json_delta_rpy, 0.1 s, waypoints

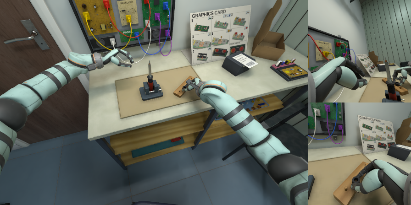R 683 -92 31, 28 58 -77, 90 -44 0, 8, tips 13 25 105, 13 55 106, 5 36 62. L 700 165 152, 0 -82 -57, -77 36 -52, 7, tips 13 -30 105, 18 -49 106, 4 -49 106. Camera 215 9 514, 60 7 -79, 9 -100 -2

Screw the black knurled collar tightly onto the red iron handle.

{"right": {"position": {"x": 0.0, "y": 0.0, "z": -0.1}, "grip": 0.00, "thumb": {"thumb_x": -0.1, "thumb_y": 1.1, "thumb_z": -0.4}, "index": {"index_x": 0.1, "index_y": -1.5, "index_z": -1.2}, "middle": {"middle_x": -0.1, "middle_y": 0.1, "middle_z": 0.2}}, "left": {"position": {"x": 0.1, "y": 0.6, "z": -0.1}, "rotation": {"roll": -0.3, "pitch": 0.0, "yaw": -0.2}, "grip": 0.07, "thumb": {"thumb_x": 0.1, "thumb_y": 0.0, "thumb_z": 0.0}, "index": {"index_x": 0.0, "index_y": 0.4, "index_z": 0.3}, "middle": {"middle_x": 0.0, "middle_y": -0.2, "middle_z": 0.1}}}
